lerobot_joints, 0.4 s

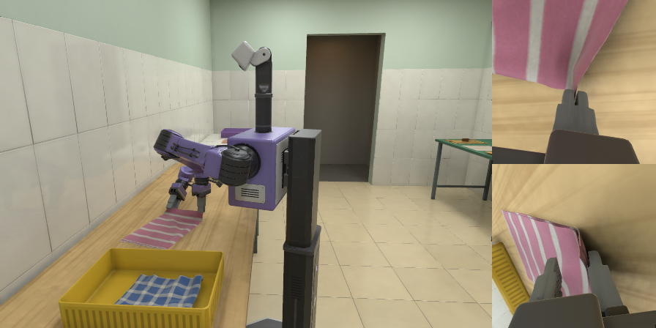R joints 58 43 105 74 -41 -68 28, 562 -124 29, 0 77 -64, 0 -64 -77, 32. L joints 102 -10 62 87 -53 -80 110, 382 -103 55, 1 10 -99, -4 -99 -10, 2. Torso joints 736. Base. Camera -291 1124 616, 33 -91 -24, -94 -34 -1
{"right_j1.pos": 57.7, "right_j2.pos": 42.7, "right_j3.pos": 104.9, "right_j4.pos": 73.6, "right_j5.pos": -40.5, "right_j6.pos": -68.4, "right_j7.pos": 27.9, "right_grip.pos": 34, "left_j1.pos": 102.0, "left_j2.pos": -9.5, "left_j3.pos": 61.8, "left_j4.pos": 86.7, "left_j5.pos": -52.5, "left_j6.pos": -79.6, "left_j7.pos": 110.0, "left_grip.pos": 2, "t1.pos": 736.3, "forward.pos": 0.0, "left.pos": 0.0, "turn_left.pos": 0.0}

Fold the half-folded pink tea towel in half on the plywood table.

{"right_j1.pos": 56.9, "right_j2.pos": 43.1, "right_j3.pos": 105.0, "right_j4.pos": 73.4, "right_j5.pos": -40.3, "right_j6.pos": -67.8, "right_j7.pos": 26.7, "right_grip.pos": 13, "left_j1.pos": 102.0, "left_j2.pos": -9.5, "left_j3.pos": 61.8, "left_j4.pos": 86.7, "left_j5.pos": -52.5, "left_j6.pos": -79.6, "left_j7.pos": 110.0, "left_grip.pos": 0, "t1.pos": 736.3, "forward.pos": 0.2, "left.pos": 0.0, "turn_left.pos": 0.0}
